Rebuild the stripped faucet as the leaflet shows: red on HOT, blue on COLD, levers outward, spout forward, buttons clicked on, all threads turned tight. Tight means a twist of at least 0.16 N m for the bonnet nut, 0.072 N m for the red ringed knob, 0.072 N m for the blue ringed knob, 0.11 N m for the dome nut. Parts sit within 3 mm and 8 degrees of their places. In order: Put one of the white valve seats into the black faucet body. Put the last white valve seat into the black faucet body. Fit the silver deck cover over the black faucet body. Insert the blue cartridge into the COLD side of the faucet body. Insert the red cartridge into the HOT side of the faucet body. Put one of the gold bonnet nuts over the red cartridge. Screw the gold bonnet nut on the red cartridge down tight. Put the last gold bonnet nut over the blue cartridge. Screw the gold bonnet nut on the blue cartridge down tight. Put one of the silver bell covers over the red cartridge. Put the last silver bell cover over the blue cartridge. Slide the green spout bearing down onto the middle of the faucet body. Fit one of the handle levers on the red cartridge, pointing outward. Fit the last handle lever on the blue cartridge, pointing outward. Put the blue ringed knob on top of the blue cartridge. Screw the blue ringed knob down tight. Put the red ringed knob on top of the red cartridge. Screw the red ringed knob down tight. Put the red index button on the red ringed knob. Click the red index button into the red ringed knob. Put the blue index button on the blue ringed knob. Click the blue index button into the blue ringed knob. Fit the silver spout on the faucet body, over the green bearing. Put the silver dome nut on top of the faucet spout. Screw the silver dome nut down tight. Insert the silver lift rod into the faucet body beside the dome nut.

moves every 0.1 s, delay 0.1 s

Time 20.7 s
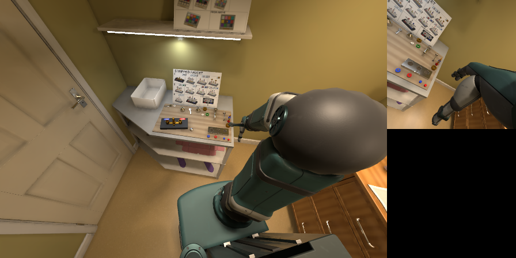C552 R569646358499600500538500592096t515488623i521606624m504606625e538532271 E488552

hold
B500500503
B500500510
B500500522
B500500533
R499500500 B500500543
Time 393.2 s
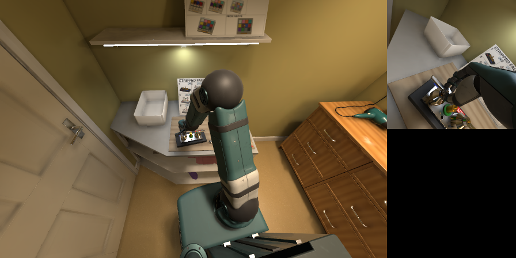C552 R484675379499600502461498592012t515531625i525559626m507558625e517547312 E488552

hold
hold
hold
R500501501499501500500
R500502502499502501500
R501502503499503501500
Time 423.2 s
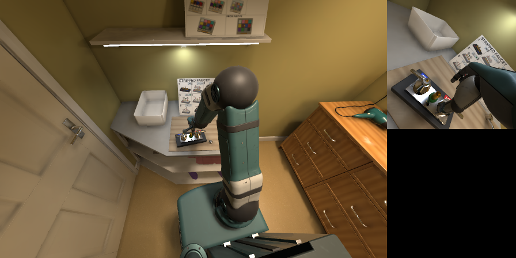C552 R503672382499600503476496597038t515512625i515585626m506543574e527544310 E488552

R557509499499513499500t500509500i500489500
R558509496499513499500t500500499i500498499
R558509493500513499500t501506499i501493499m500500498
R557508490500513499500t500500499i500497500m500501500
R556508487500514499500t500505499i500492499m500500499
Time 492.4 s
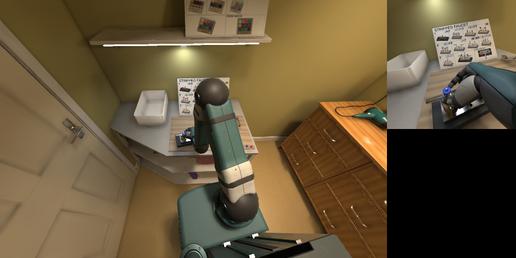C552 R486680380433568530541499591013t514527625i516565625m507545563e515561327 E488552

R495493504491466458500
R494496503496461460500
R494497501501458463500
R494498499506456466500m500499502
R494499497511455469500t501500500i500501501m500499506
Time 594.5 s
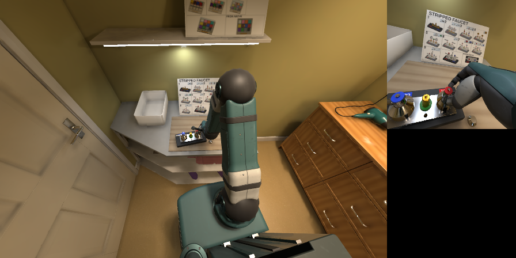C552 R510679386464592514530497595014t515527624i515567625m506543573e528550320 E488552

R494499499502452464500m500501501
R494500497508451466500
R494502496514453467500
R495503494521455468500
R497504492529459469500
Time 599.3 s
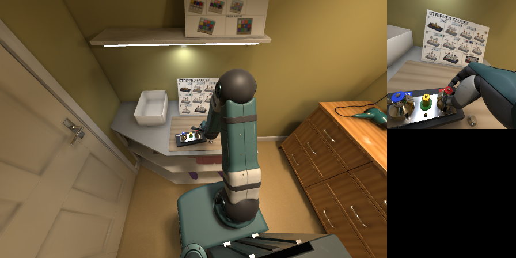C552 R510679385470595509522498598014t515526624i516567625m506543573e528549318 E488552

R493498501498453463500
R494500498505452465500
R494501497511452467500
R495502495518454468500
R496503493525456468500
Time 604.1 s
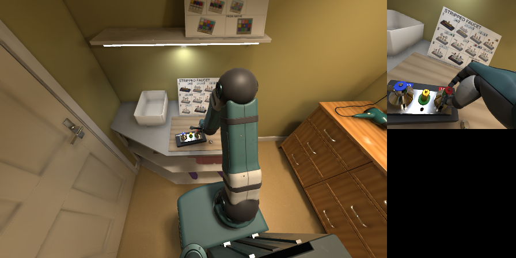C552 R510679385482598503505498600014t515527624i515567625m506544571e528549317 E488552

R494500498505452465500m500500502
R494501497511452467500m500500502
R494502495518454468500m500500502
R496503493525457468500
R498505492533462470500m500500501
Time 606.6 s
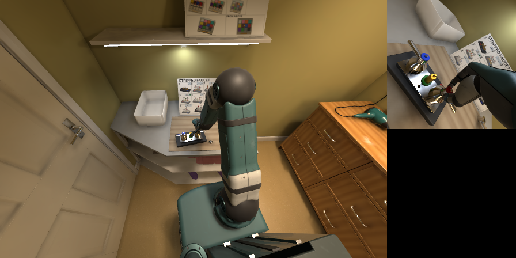C552 R509679385502600501477499597006t515532624i516562625m506544568e526548317 E488552

R507501499499545534500
R507502497505543536500m500500497
R506503496511540538500
R505505495518535541500t502512496m500500497
R505506495522528540500
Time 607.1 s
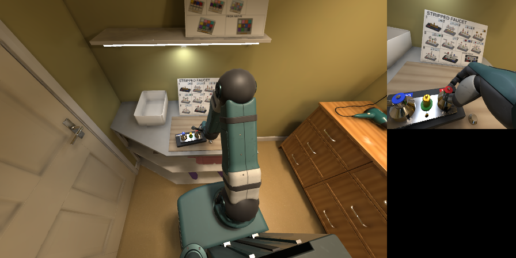C552 R510679385452584526545498589006t514532624i516562625m506544565e528551320 E488552

R504504496516516526500
hold
hold
hold
hold
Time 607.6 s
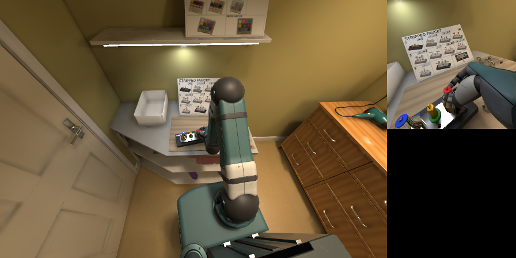C552 R510679385437559550562500578006t515532624i516562625m506544563e527563332 E488552

Rt501506498i500495498
Rt500501500i500501500
Rt500498500i500502500
Rt500497500i500504500
hold
Ri500501500
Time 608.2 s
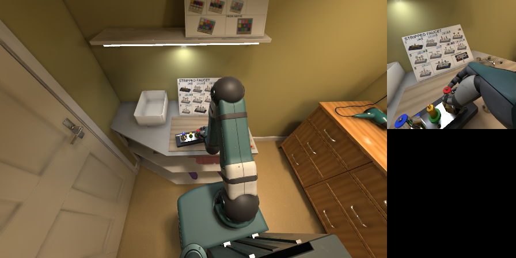C552 R510679385437560550562499578012t515529624i516566625m506544563e527562332 E488552

R498499502494495490500t500499500i500501500m500499503
R497497506483483473500t500499500m500500506
R496494507479472461500m500499507
R496493505482463458500t500499500m500500506
R495495504488458459500m500500502
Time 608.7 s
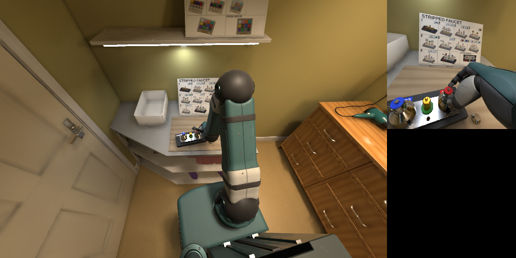C552 R510679386458589519537497593013t515527624i516567625m506543569e528552322 E488552

R494498502495454462500m500500502
R494499499502452464500m500500501
R494500498508452466500m500500502
R494501496514453467500
R495503494521455468500m500501502
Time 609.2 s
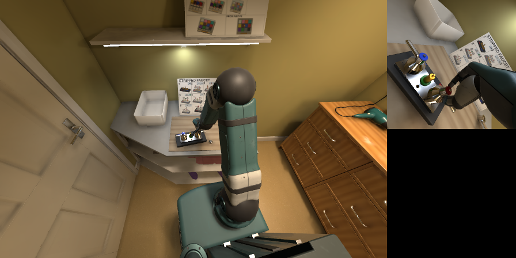C552 R509678386522596515447499585013t515527624i516567625m507543572e525548316 E488552

R497504492529459469500
R498506492537465470500
R498505493532475477500
R499503496517488488500
hold
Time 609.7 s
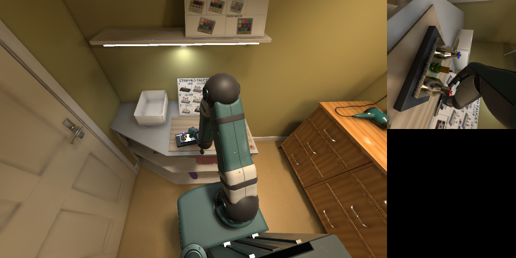C552 R509679384537561570411501546014t515527624i516567625m507544574e520555323 E488552

hold
hold
R500500500499501501500t500504500i499496500
R500499500498501502500
R500499500497502502500t500504500i500496500
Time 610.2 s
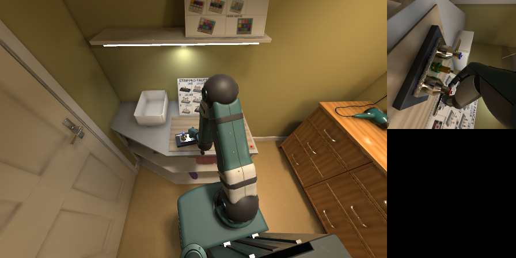C552 R509679385537561571411500546010t515529624i515565625m507544574e520556324 E488552

R500500501496502502500t500503500i500496500
R500499501495502502500t500499500i500499500
R501498502492505505500t501504499i501496499
R501497505480515514500t502509497i502491497m500500497
R501496507470527523500t501508498
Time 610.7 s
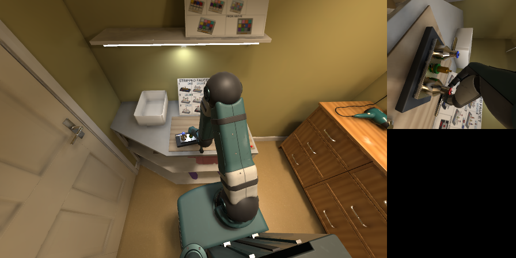C552 R509679385536575555417499555007t515531624i516562625m507544573e522552320 E488552

R503495507470536528500t501506498i501494498m500500497
R503497506475541530500t500507498i500493498m500500497
R504498504481544531500t501509498i501492498m500500497
R505499503487545531500t501510497i501491497m500500497
R507500501494546532500t502511497i502489497m500500497
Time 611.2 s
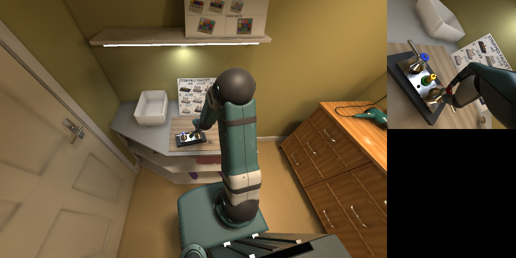C552 R509679385508600503469499595007t515531624i516562625m507544568e526548317 E488552

R507501499499545534500m500500497
R507502497505544536500i501490497m500500497
R506503496511540539500t502511497m500500497
R505505495518535541500
R505506495522528539500
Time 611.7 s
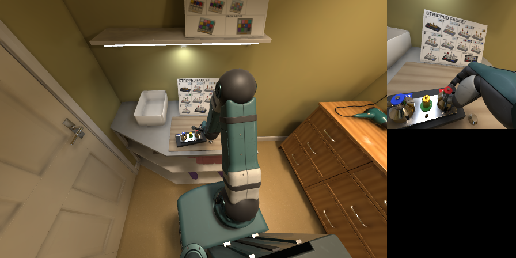C552 R510679385452584526545498589007t514531624i515561625m507544564e528551321 E488552

R504504496516516526500
hold
R501500500502501502500
hold
hold
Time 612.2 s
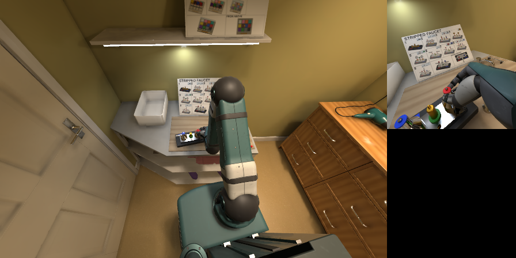C552 R511679385437559551563500578007t515531624i516561625m507544563e527563332 E488552

Rt501509498i501493498m500501499
Rt500503499i500498499m500501500
Rt500499500i500501500m500499500
Rt500497500i500503500m500499501
R500500500
hold
R499500501498498497500
R497498503489489481500i500502500m500500504
R496495506480477465500m500499506
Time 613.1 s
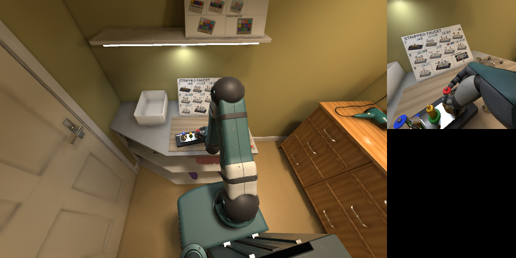C552 R510679385438561549562499579012t515527624i516564625m507544564e527562331 E488552

R496493505479467458500
R496494504484461459500
R494497503492456461500
R493498501498453463500m499500502
R494500498505452465500i499501500
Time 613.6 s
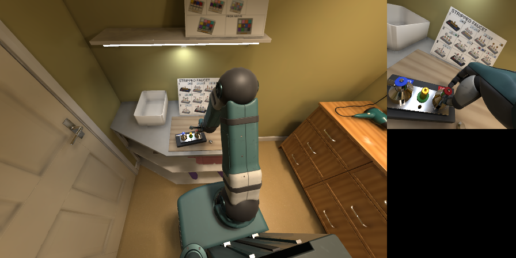C552 R510679386489599501497498600013t515527624i516566625m507543569e527549317 E488552

R494501497511452466500m500500502
R495502495518453467500m500500502
R496503493525457468500m500500502
R497505492533462470500
R498506492536469473500m500501502
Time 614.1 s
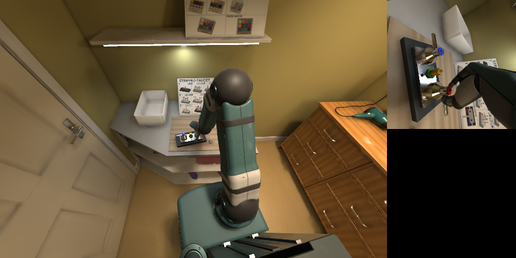C552 R509679385532588535428499569013t515527624i515567625m506543572e524549317 E488552

R499504495525482483500
R500501498510494493500
R501500499502499499500
hold
R500501500500500500500
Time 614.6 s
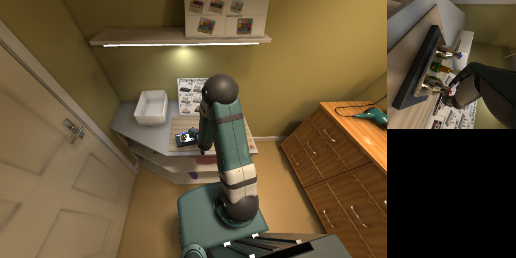C552 R509679385537560571411501545014t515527624i515567625m506543574e520557325 E488552

Rt500504500i500496500
R500499500499501501500
R500499500498501501500t500504500
R500499501497501501500t500504500i500496500
R500500501496502502500t500499500
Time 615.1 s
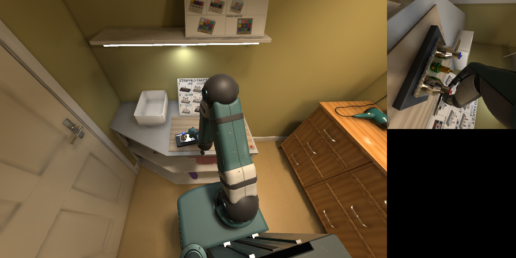C552 R509679384537561570411501546009t515530624i515564625m506543574e520556324 E488552

R500499501495503503500t500501500i500499500
R500499502492505505500t501507498i501494498m500500498
R501498505481515514500t501509498i501493498m500500497
R502496507470527523500i501493498m500500497
R503495507469536528500t502510498i501492498m500500497
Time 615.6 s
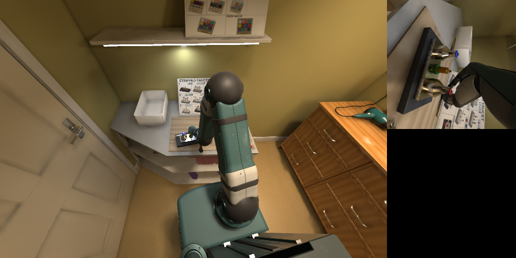C552 R509679385536575555417499555007t514531624i515562625m506544572e522552320 E488552

R503496506474541530500t502511497i502490497m500500497
R504498505482544531500i502489497m500500497
R505499504488545531500t502512496m500500497
R506500502494546532500m500500497
R507501500499546534500m500500497
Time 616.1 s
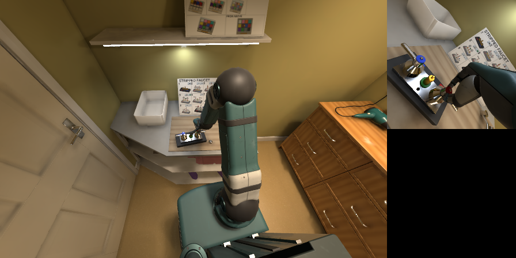C552 R509679385503600501476499597006t515532624i516562625m507544568e527548317 E488552

R507502497505544536500m500500497
R506504496511540538500
R505506495519535541500m500501498
R505506495523528540500
R504504497516516526500
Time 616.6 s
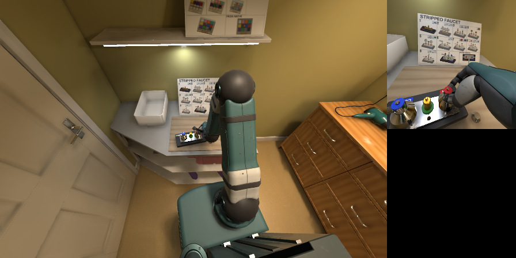C552 R510679385448579532550498586007t514531624i516562625m507544564e528554324 E488552

hold
R501500500502501502500
hold
hold
Rt502510498i500493498
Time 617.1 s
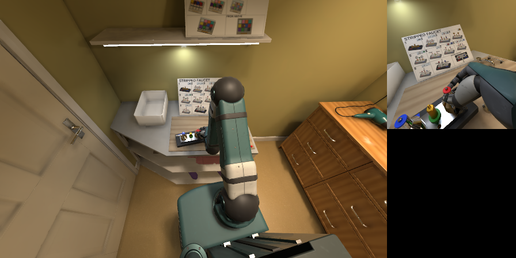C552 R511679385437559551563499578007t515531624i516561625m507545563e527563332 E488552

Rt501503499i500497499
Rt500499500i500501500
Rt500497500i501503500
Ri500503500
hold
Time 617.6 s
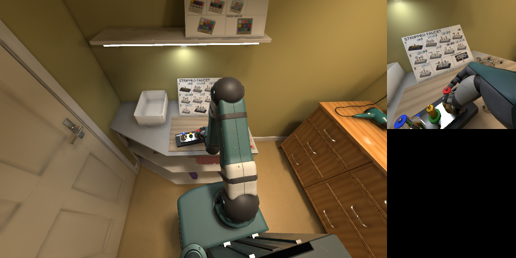C552 R511679385437559551563499578011t515528624i516563625m507545563e527563332 E488552

R499499501498498497500
R497497504488489481500
R496496506479477465500
R496494505480467458500i500501500m500500501
R496495504485461459500
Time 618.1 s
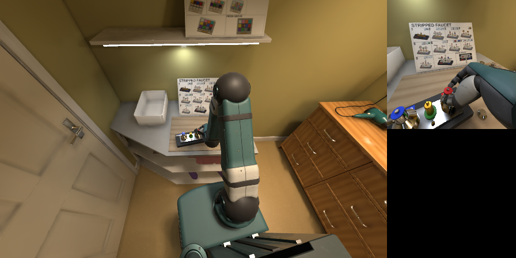C552 R510679386449580531549498587013t515527624i516565625m507545563e528554324 E488552

R495497503492456461500
R493498501498453463500
R493499498505452465500
R494500496511452467500m500499504
R495502495518454468500i500501500m500499507
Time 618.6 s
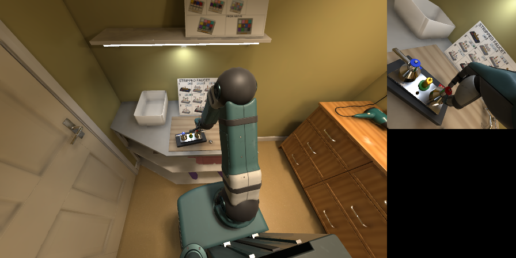C552 R510678386513599507462499592013t515527624i516566625m507545564e526548316 E488552

R496504493525457468500t500499500m500498505
R497505492533462470500m500498504
R498506492536469472500m500499503
R499504495525482483500m499501503
Rm499502503
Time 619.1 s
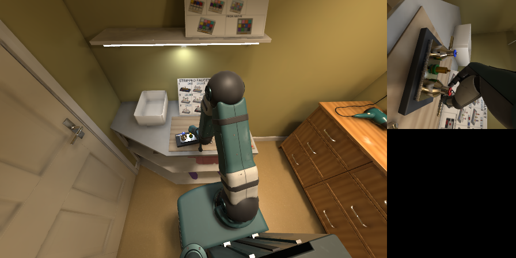C552 R509679385536568564413500550013t515527624i516567625m507542571e521554322 E488552

R501500499502499499500m500501502
hold
R500500500
Rt500505500i499496500
R500499501499501501500
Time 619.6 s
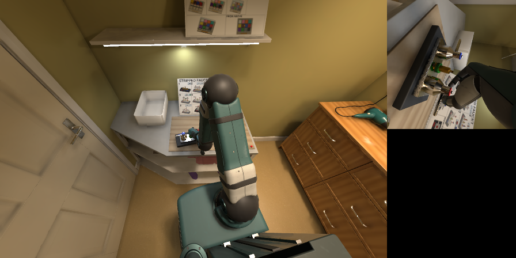C552 R509679384537560572411501545014t515527624i516567625m507543574e520557325 E488552

R500499501498501501500i500496500
R500500501497501501500t500504500i500495500
R500500500496502502500t500499500i500497500
R500499501495503503500t501504499i501496499
R500499502492505505500t502510497i502491497m500500497
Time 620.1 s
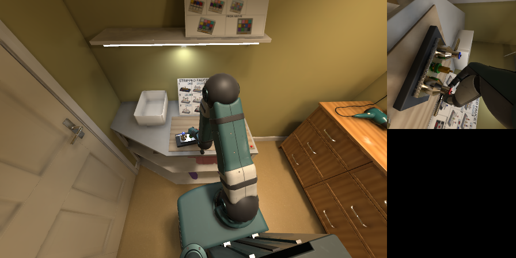C552 R509679385537563568412501547008t514530625i515563626m507543574e520555324 E488552

R501497504481515514500t502514496i502488496
R502496507470527523500m500500497
R503496507469535528500t502511497i501490497m500500497
R503497506475540530500t501512497i501489497m500500497
R504498505482544531500i502488496m500500497
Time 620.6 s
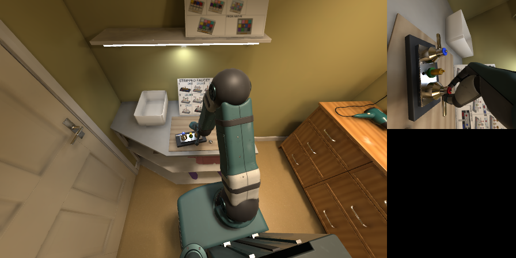C552 R509679386526594521439499579006t515531624i515562625m507544570e525549317 E488552

R505499503487546532500i502490497m500500497
R506500501493546533500t503514496i502489496m500500497
R507501500499545534500m500500497
R507502498505543536500m500500497
R506504496511540538500t504513496
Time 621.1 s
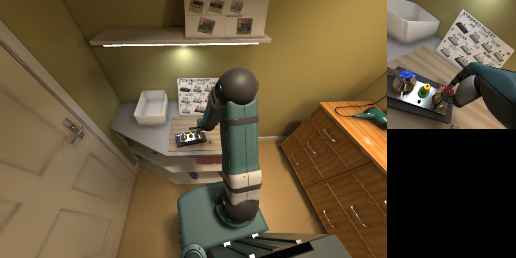C552 R510679386479598503510499599006t514531624i516561625m507544566e528549318 E488552

R505506495518535541500
R505506495522528540500m500501499
R504504496516516526500
R502502499507506510500
hold
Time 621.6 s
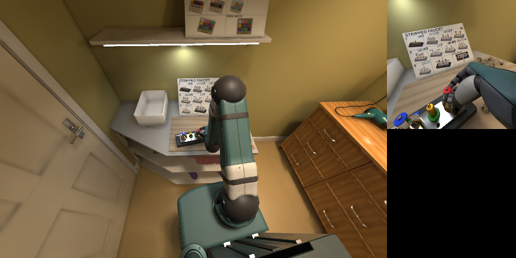C552 R510679384438561549562500579007t515531624i516561625m507544563e528561331 E488552

R500500501501500500500
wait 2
Rt502507499i501495499
Rt500499500i500499500
Rt500498500i500502500
Rt500497500i500503500
R500500500
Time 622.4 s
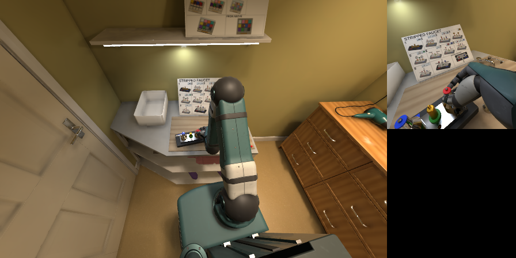C552 R510679385437559551563500578011t514528625i516562625m507545563e527563332 E488552

hold
hold
Ri499501500m500499504
R498499501494495490500i499502500m500498507
R496497504484484474500m500498507
R495494505480474463500i500502500m499500504
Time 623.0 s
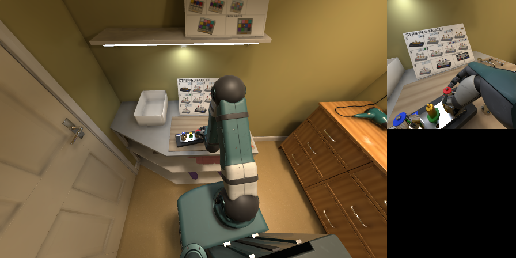C552 R510680385441568543558498582013t514527625i515566625m507543568e527561330 E488552

R495493504482467461500m499501504
R495495504487462462500
R495498503493458464500
R494499500500455466500m500500502
R494499499505454468500
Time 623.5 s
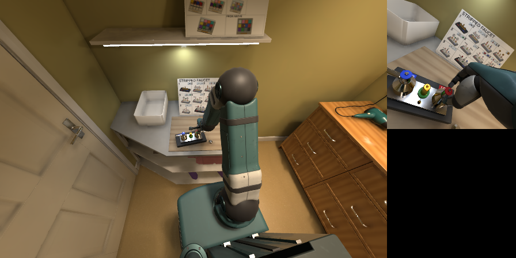C552 R509679386490600501494499600014t514526625i515567625m506543573e527549317 E488552

R494500497511455469500
R495502495516456470500
R496502495515467477500
R497501498508484489500
R499501499503496497500
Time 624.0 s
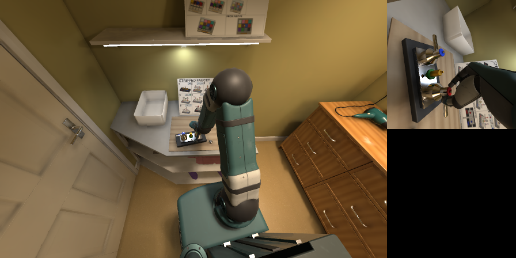C552 R509678385531590530430500571014t514526625i515567625m506543574e524549317 E488552

hold
R500500500500500500500
hold
hold
R500500500499501501500t501506500i500496500
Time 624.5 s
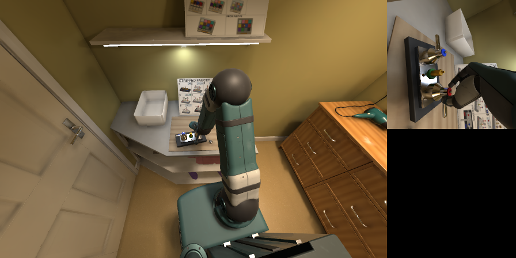C552 R508679385531590531429500571014t514526625i515567625m506543574e524549317 E488552

R500500500498502501500
R501499500498503502500t501506500
R501499501498503502500t500500499i500496500
R500500501498504503500i500496500
R500500502496509506500t500505499i500499500
